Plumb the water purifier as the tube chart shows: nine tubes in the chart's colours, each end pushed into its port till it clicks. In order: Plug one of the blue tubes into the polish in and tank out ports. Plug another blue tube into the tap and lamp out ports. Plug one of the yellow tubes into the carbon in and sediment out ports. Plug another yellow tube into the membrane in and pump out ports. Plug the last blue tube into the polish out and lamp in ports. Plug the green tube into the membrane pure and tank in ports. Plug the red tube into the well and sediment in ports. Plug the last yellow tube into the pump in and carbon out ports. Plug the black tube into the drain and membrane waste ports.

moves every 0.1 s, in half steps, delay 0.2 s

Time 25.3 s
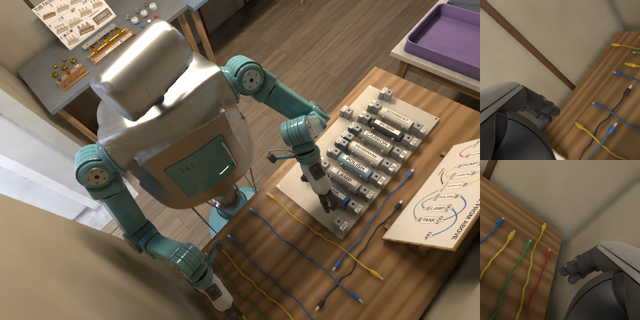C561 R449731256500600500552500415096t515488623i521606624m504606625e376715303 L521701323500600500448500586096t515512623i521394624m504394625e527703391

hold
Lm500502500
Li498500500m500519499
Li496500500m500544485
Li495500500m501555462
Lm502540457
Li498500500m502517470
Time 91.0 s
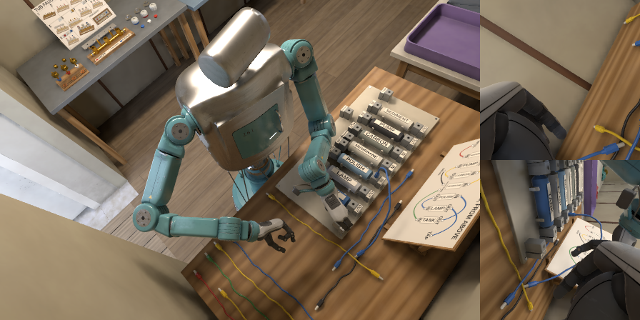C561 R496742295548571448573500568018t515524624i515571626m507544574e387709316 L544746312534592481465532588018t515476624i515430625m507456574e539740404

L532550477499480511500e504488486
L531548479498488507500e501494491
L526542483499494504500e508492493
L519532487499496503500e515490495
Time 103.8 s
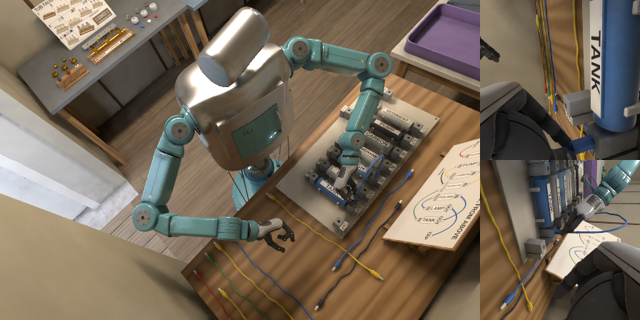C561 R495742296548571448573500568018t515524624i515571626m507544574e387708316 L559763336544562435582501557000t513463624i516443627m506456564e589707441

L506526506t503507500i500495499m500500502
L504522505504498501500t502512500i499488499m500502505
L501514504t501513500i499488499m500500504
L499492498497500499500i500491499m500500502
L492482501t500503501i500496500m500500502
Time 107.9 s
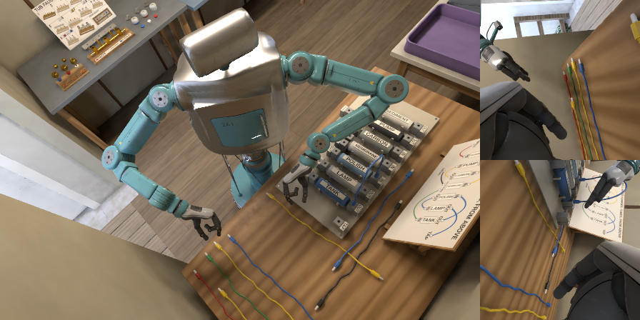C561 R430742306518571432597500526018t515524624i515571626m507544574e343709376 L508746334509562422599502512017t515476625i515431625m506457574e590697405

hold
hold
L503500497501496502500
L504500492501492504500
L507502483503484509500
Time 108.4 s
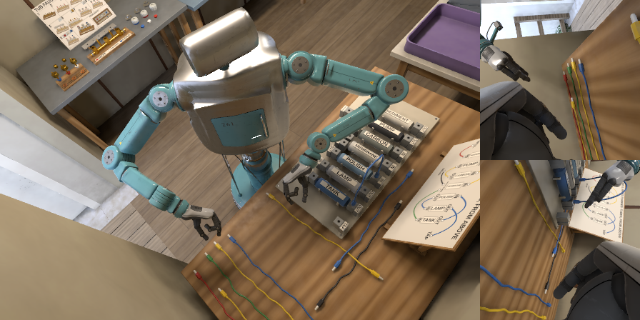C561 R430742306518571432597500526018t515524624i515571626m507544574e343709376 L508745334509562422599502512017t515476625i515431625m506457574e590697405

L511502475506476513500
L516504472507470515500
L517504469508468516500
L518504466508466516500
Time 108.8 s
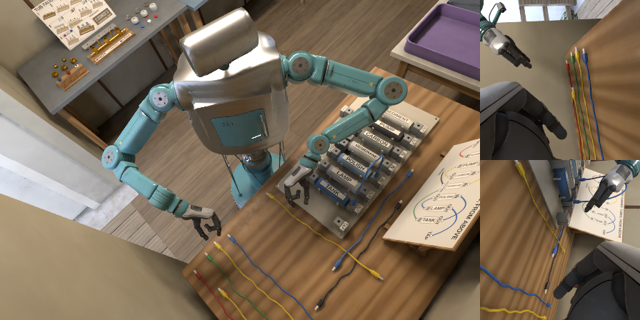C561 R430742306518571432597500526018t515524624i515571626m507544574e343709376 L509746331513565425597507524017t515476625i515431625m506457574e589699404

L518502465506466517500
L518504466506466517500
L518504466508466516500
L518504466508466516500
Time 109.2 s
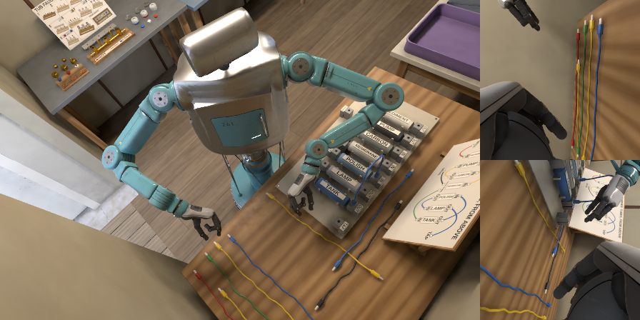C561 R430742306518571432597500526018t515524624i515571626m507544574e343709376 L514747324522571434586517547017t515476625i515431625m506457574e587703402

L518502465508466516500
L518502466508466516500
L518502466508466516500
L518504466506466517500e481510475
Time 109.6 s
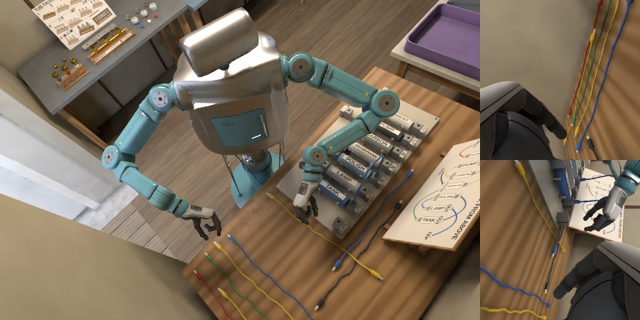C561 R430742306518571432597500526018t515524624i515571626m507544574e343709376 L518748317528578445569523569017t515476625i515431625m506457574e583707398

L520504466506466517500
L520502464508466516500
L518504465508466516500
L518504466508466516500
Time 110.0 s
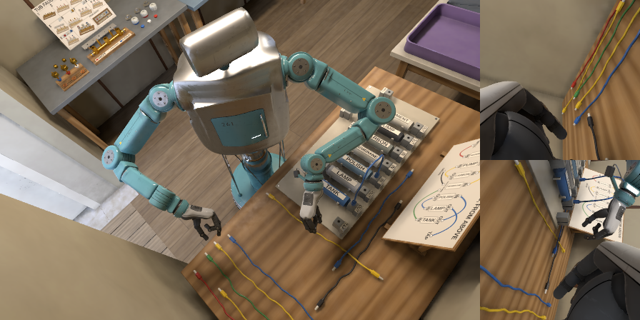C561 R430742306518571432597500526018t515524624i515571626m507544574e343708376 L522749310530585457546527585017t515476625i515431625m506457574e580709393

L521506468508466516500
L521508468508466516500
L517514469506466517500
L516518472506466517500
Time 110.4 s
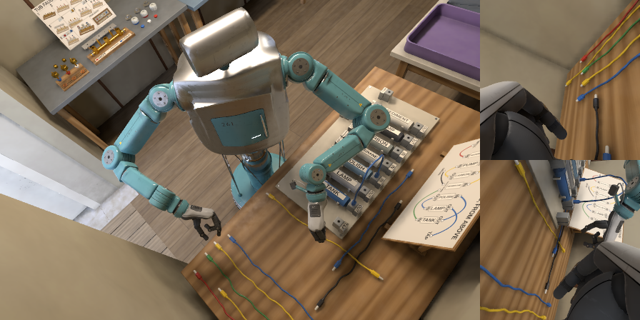C561 R430742306518571432597500526018t515524624i515571626m507544574e343708376 L526750303528591470519525595017t515476625i515431625m506457574e575712387

L516522473508466516500
L517524475508466516500
L515526476508466516500
L515526476508466516500e473506477
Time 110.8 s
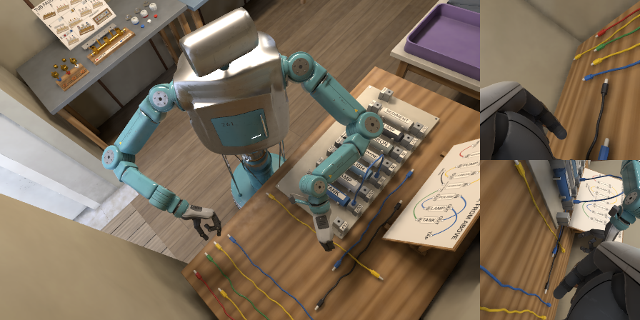C561 R430742306518571432597500526018t515524624i515571626m507544574e343708376 L529753298523595480495522597017t515476625i515431625m506457574e569715383

L516524473506466517500
L517524475506466517500
L517524475507468515500
L516524478507470515500
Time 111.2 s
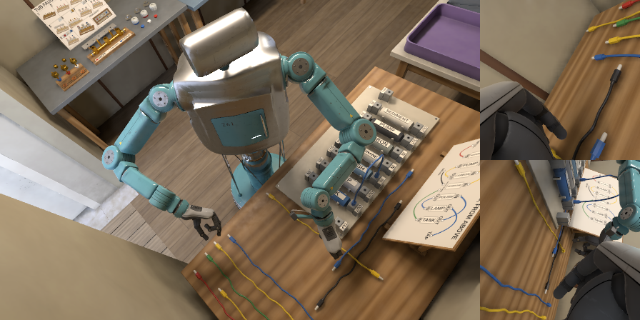C561 R430742306518571432597500526018t515524624i515571626m507544574e343709376 L533759293514599491467513594017t515476625i515431625m506457574e563717378

L513520481504472513500
L508514487503480509500
L506508492502488506500
L503504495
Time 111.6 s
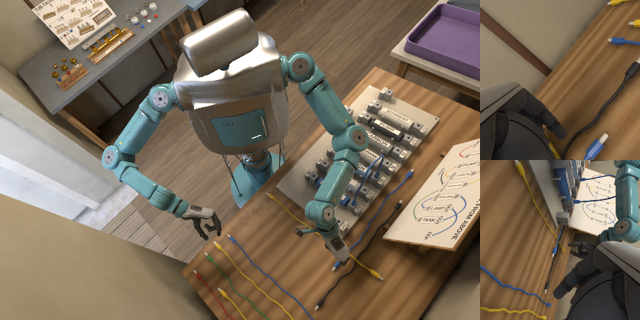C561 R430742306518571432597500526018t515524624i515571626m507544574e343709376 L536765288502600499443502582017t515476625i515431625m506457574e556718374

hold
hold
hold
L501508497500498500500
L504518494500494500500
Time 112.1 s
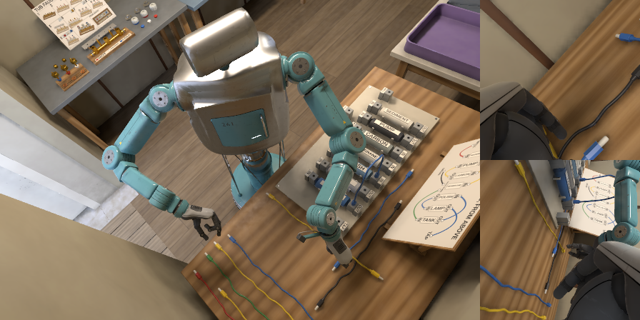C561 R430742306518571432597500526018t515524624i515571626m507544574e343709376 L536766287500600500439500579017t515476625i515431625m506457574e554718373

L505532490500488500500
L506542487499484498500
L506548487499482498500
L505548490500486500500
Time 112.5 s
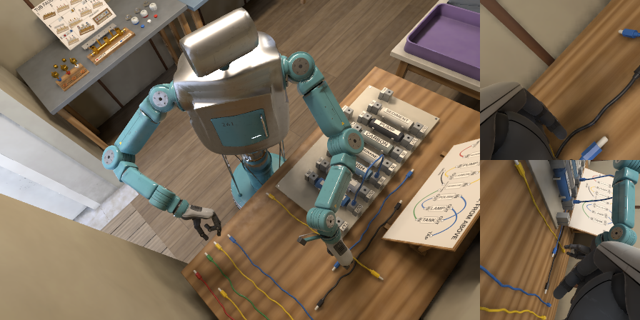C561 R430742306518571432597500526018t515524624i515571626m507544574e343709376 L537770285500600500435500576017t515476625i515431625m506457574e552719372

L504542492500492500500
L503534497
L499524498
L500516500
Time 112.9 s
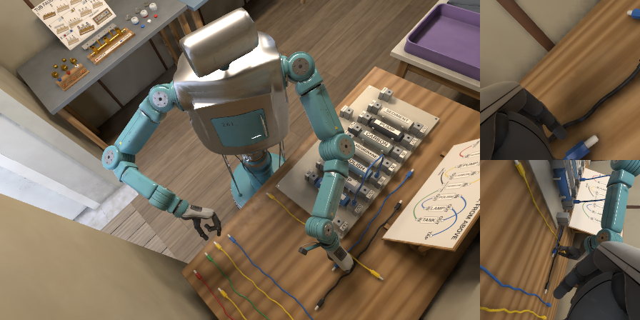C561 R430742306518571432597500526018t515524624i515571626m507544574e343709376 L538779283500600500428500569017t515476625i515431625m506457574e545721369

L500508500
hold
L500502500500498500500
Lt501500499
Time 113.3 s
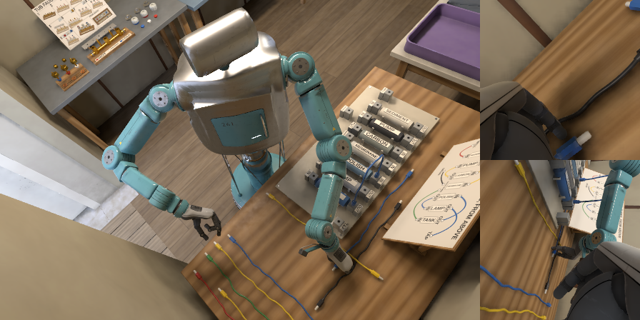C561 R430742306518571432597500526018t515524624i515571626m507544574e343709376 L538784283500600500428500569017t515476625i515431625m506457574e543722369

hold
L500502500500502500500t501495499i500502500
L498502501500508500500i500504500
L498502501500514500500t500496500i500504500
L498502501500512500500t499497500i500505500
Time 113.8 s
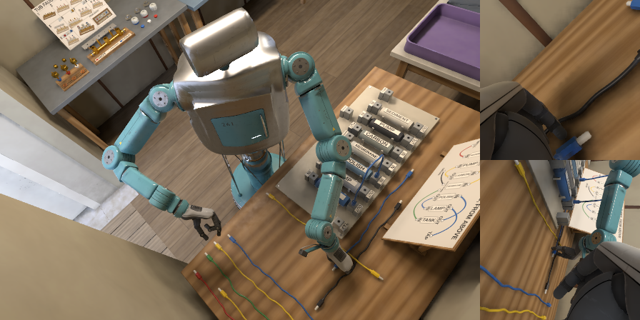C561 R430742306518571432597500526018t515524624i515571626m507544574e343709376 L538784283500600500427500569016t516475624i515431625m506457574e543722369

Li500505500
Lt499497501i500505500
L500504500i500506500
Lt500496500i501506500
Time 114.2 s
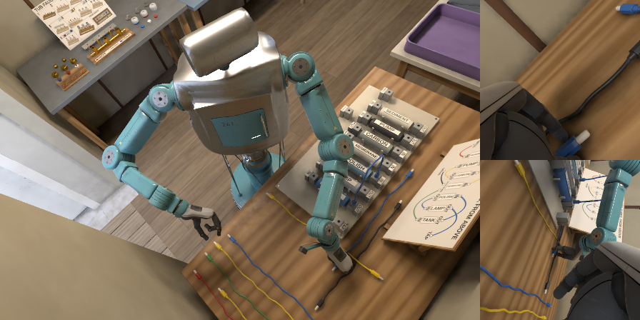C561 R430742306518571432597500526018t515524624i515571626m507544574e343709376 L538784283500600500432500574010t515470624i515434626m506457574e545722370

Lt500494500i501507500
Li501508499
L498504501t501497499i501506498
L498498501t501490496i502512495m500500498
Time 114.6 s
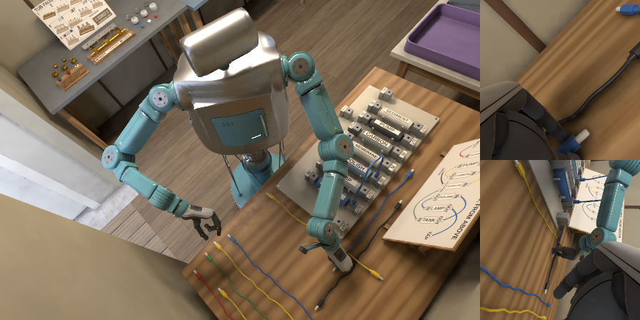C561 R430742307518571432597500526018t515524624i515571626m507544574e343709376 L538783283500600500432501574005t515467625i515438626m506457574e545722370

L498488501t502484494i503518493m500500497
L499468498t502482493m500500497e514486497
L497450497497502499500m500500497e520480496
L494436494497508497500i503517494m500500497
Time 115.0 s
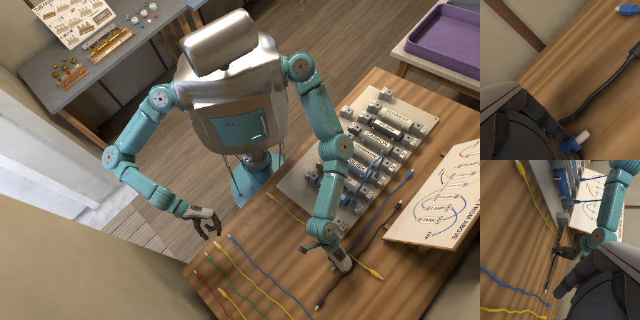C561 R430742306518571432597500526018t515524624i515571626m507544574e343709376 L538783283500600500432500574003t515467624i516441625m506456572e545722370

L491430492496516493500m500500497
L491428492494522489500
L489432493492528488500m500500497
L489434493489532487500
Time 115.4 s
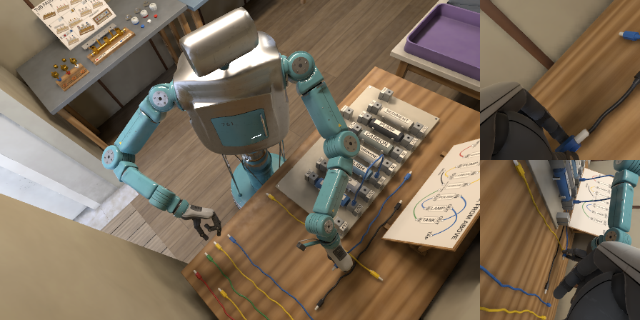C561 R430742306518571432597500526018t515524624i515571626m507544574e343708376 L537770282503600497437504578002t515466624i516441626m506456569e550718370

L489436493489532487500
L489438493489532485500m500500497
L487438494489534485500
L486436496491534484500e532474506
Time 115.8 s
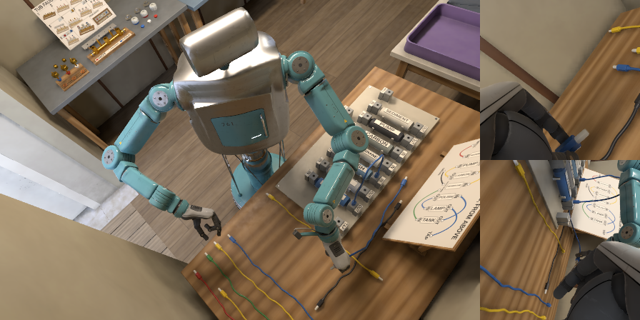C561 R430742306518571432597500526018t515524624i515571626m507544574e343708376 L535755280511599488457516589002t515466624i516441626m506456566e556715371

L485436499491532486500m500499498e529472505
L485438501489532487500e528474508
L483438499489534487500
L485438499489534485500
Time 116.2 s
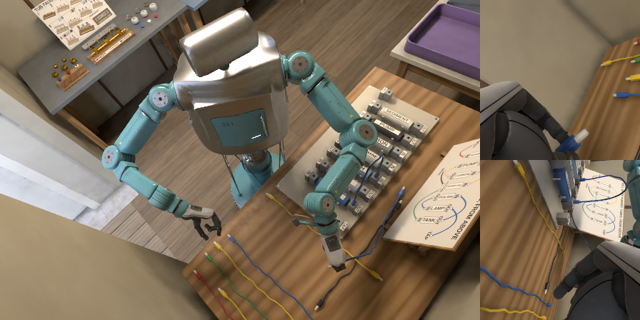C561 R430742306518571432597500526018t515524624i515571626m507544574e343709376 L532741279518595477482527595003t515466624i516441626m507456563e562710373

L485438501489532485500
L484438501489532487500
L484438501489534487500
L485438499489534485500
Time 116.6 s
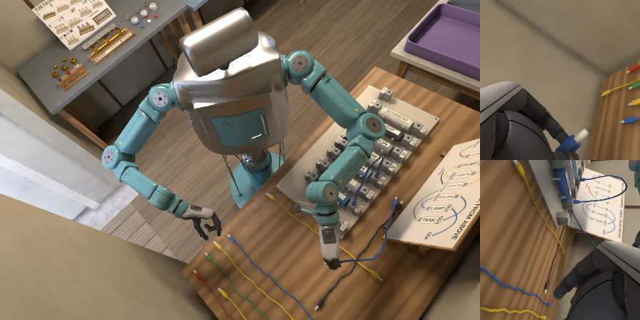C561 R430742306518571432597500526018t515524624i515571626m507544574e343708376 L529728278522591463509535593003t515466624i516441626m507455562e567704374

L485438501489532485500
L485438501489532487500
L485438501489534487500
L485440501489534485500e516460503
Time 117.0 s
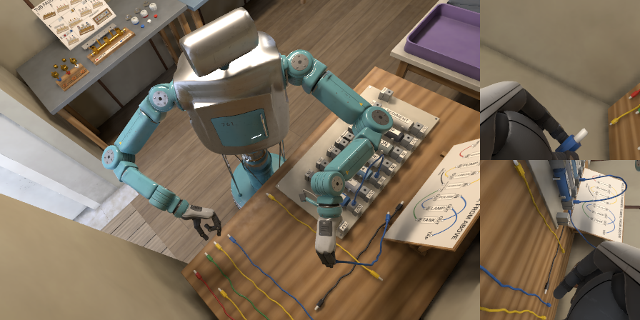C561 R430742306518571432597500526018t515524624i515571626m507544574e343708376 L525714278521585451536540584003t515466624i516441626m507455562e571699375

L485442505489532485500
L482446515491532486500
L478450524491534486500
L477456533489534485500
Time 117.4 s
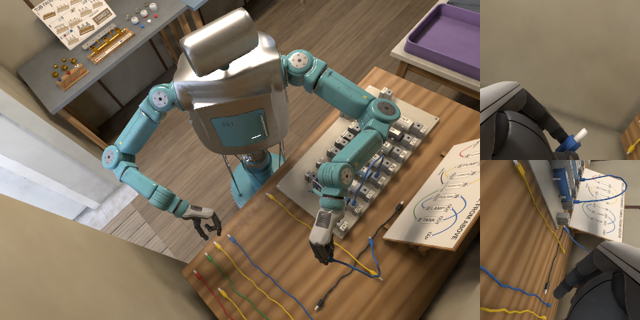C561 R430742306518571432597500526018t515524624i515571626m507544574e343709376 L522700278516578439560541569003t515466624i516441626m507455562e575691376

L475460540489534485500
L474462542489532487500
L474462542489532487500
L474462542489534487500
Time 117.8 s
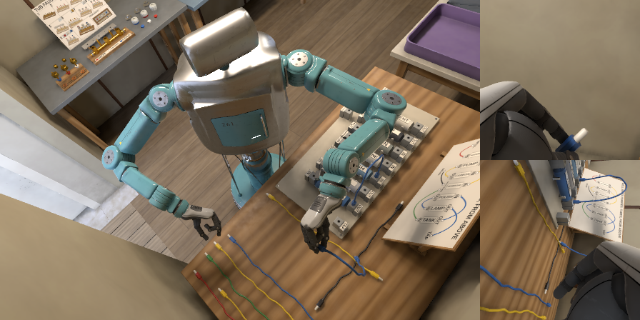C561 R430742306518571432597500526018t515524624i515571626m507544574e343709376 L517690284508571430579538548003t515466624i516441626m507455562e578685380

L473462545489534485500
L475466546491532484500
L476470548491532484500
L479480551489534487500
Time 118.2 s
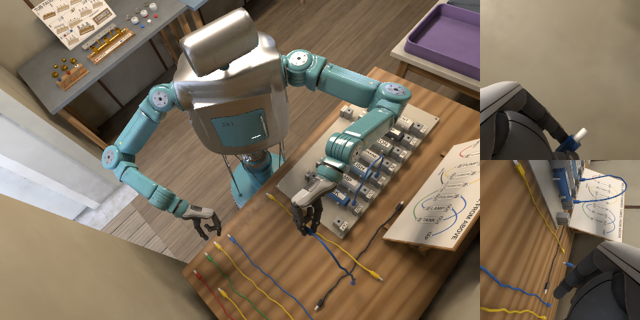C561 R430742306518571432597500526018t515524624i515571626m507544574e343709376 L511683292499565424590533527003t515466624i516441626m507455562e581681383

L480488555489534487500
L481494557491534484500
L482498559491532484500
L482500561489532487500
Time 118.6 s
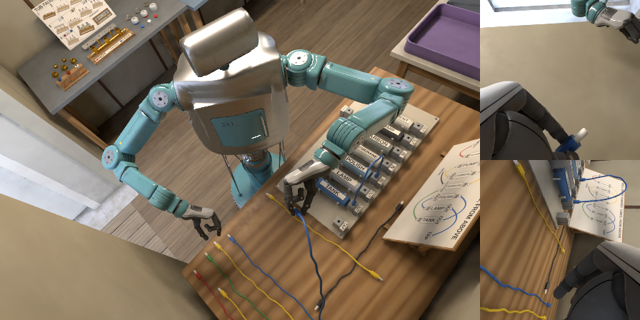C561 R430742306518571432597500526018t515524624i515571626m507544574e343709376 L505677305485559421597523499003t515466624i516441626m507455562e583680386

L482500561489534487500e509500516
L484502558491532486500e506498511
L484506554491530486500t503484495i503518493e506496511
R504502499 L487516542492524488500e506502511
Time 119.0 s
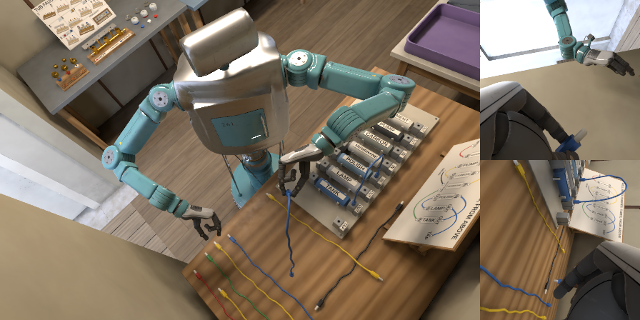C561 R430742306518571432597500526018t515524624i515571626m507544574e343709376 L501676318472555421596511473003t515466624i516441626m507455562e586680390

R512506498501502497500 L491528530495518491500e505512509
R527514497504506494500 L495544516499510496500
R540522495506510494500 L497556505499504498500
R552526493506512492500 L498560501
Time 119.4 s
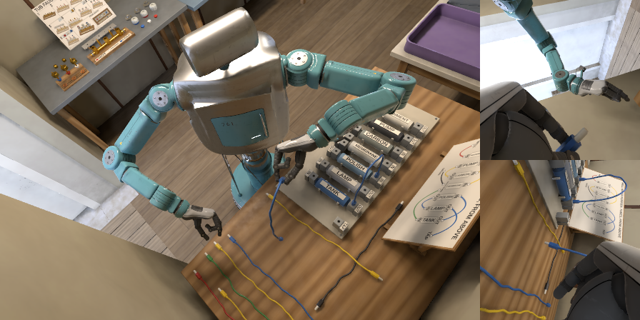C561 R431742306518571432597499525018t515524624i515571626m507544574e344709375 L498679328463553424590500456003t516466624i516441626m507455562e587681392

R559530493508512491500 L499562498
R559534493507514489500 L497560492
R554540492507514489500 L496556487
R546548493507514489500 L492554482
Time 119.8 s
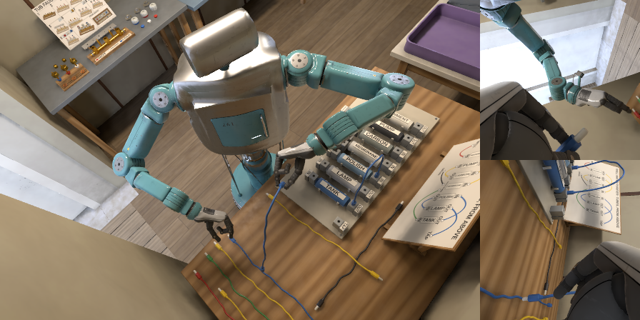C561 R442748305517573434598492517018t515524624i515571626m507544574e352717371 L497692328462553424589499454003t516466624i516441626m507455562e588686395

R539552496508512491500 L489550478
R530552496508512491500 L487544479e489514485
R522548497506510492500 L489538480
R515536499504508494500 L493528485
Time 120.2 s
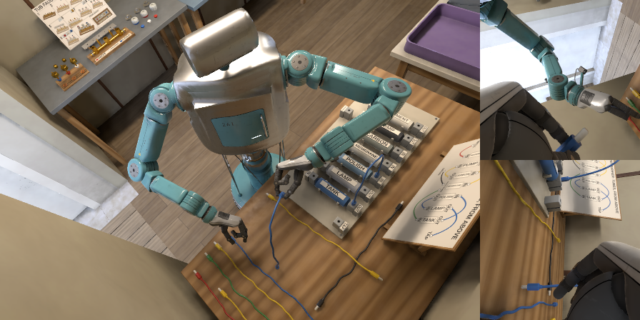C561 R451756304516575436599485508018t515524624i515571626m507544574e362726371 L496702325462553425589500455003t516466624i516441626m507455562e587691394

R511522501 L497518491
R506510498501502497500 L499508496
hold
R498500501
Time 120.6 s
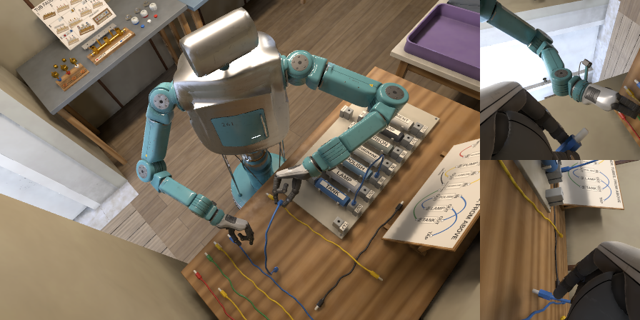C561 R456766303516577439598480500018t515524624i515571626m507544574e367731373 L494710321462553425589500455003t516466624i516441626m507455562e585694392

hold
hold
hold
hold
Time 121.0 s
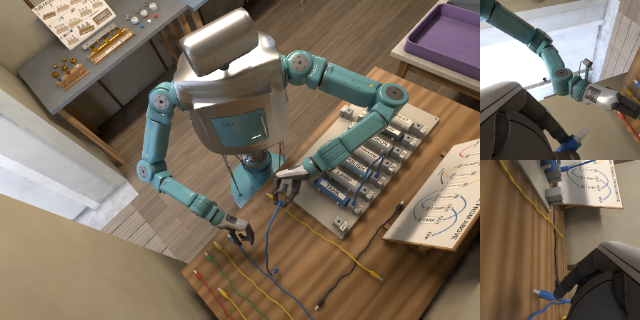C561 R456766303516578439598479500018t515524624i515571626m507544574e367731373 L494710321462553424589500455003t516466624i516441626m507455562e585694392

hold
R511500494498500501500
R525502487
R544502479496500501500
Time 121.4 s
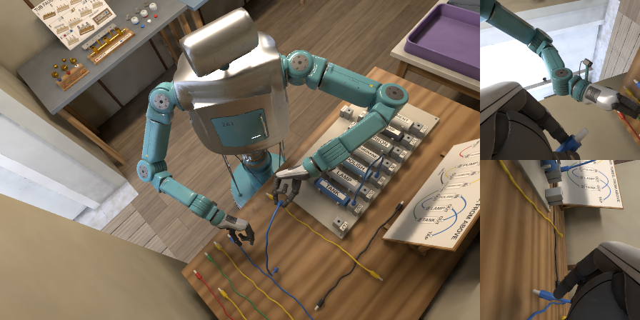C561 R456766303516578439598479500018t515524624i515571626m507544574e367731373 L494710321462553424589500455003t516466624i516441626m507455562e585694392

R556502471494500502500
R561504469494500502500
R561504467494500502500 Lt501483494
R556510466494500502500
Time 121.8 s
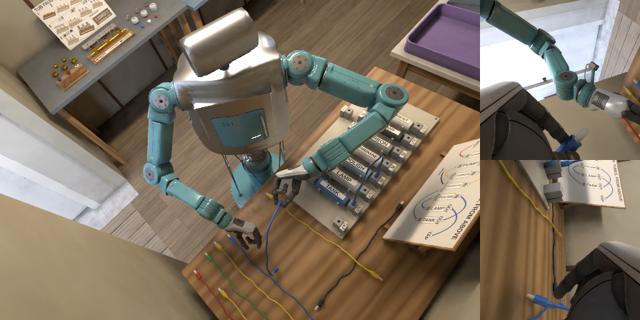C561 R464767299516576437598480500018t515524624i515571626m507544574e375733370 L494710321462553424589500455003t516466624i516441626m507455562e585694392

R549518463494500502500
R537528460
R527536460498500501500
R518536460
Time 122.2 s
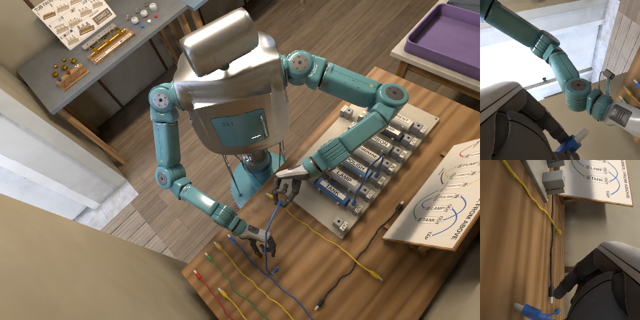C561 R476769291515574434598482501018t515524624i515571626m507544574e389733364 L494710321462553424589500455003t515466624i516441626m507455562e585694392

R512534466
R507524477
R503516484
hold
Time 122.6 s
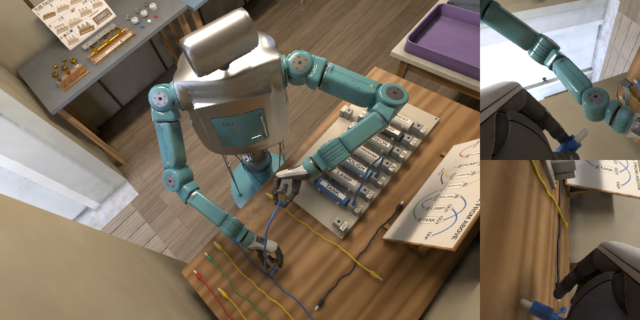C561 R481777283514573433598482501018t515524624i515571626m507544574e398728359 L494710321462553424589500455003t515466624i516441626m507455562e585694392

hold
R500500500
hold
hold
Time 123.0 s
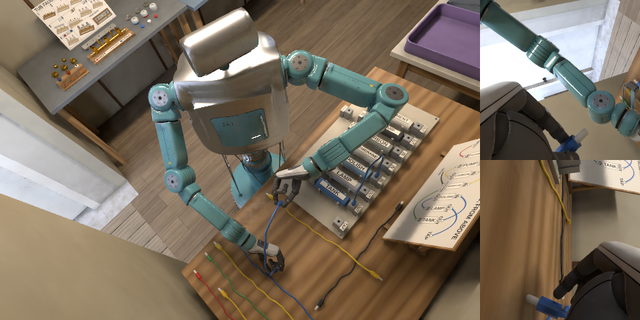C561 R481779281514573433598482501018t515524624i515571626m507544574e400727358 L494710321462553424589500455003t515466624i516441626m507455562e585694392

R500502500497502497500t500503500i500497500
R500502500496502495500t500505500i500494500
R500502500
Rt500504500i500494500
Rt500504500i501494500
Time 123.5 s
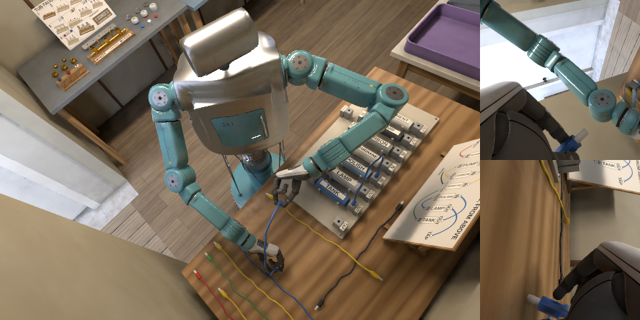C561 R481779281515572432598480501014t515526624i515568626m507544574e400727358 L494710321462553424589500455003t515466624i516441626m507455562e585694392

Rt500504500i501494500
Rt500504500i501494500
Rt500502500i500497500
Rt500505498i501493497m500500499
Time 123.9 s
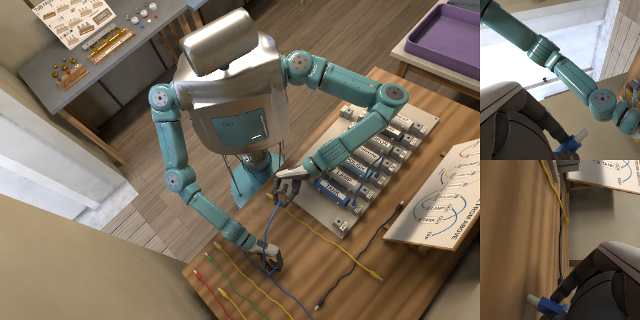C561 R481779281515572432598480501006t515531624i516561626m507544574e400727358 L494710321462553424589500455003t515466624i516441626m507455562e585694392

Rt501512496i502487495m500500497
Rt502517494i503483493
R500498500m500500497 L499502498
R496490499500498500500m500500497 L501508496500496500500
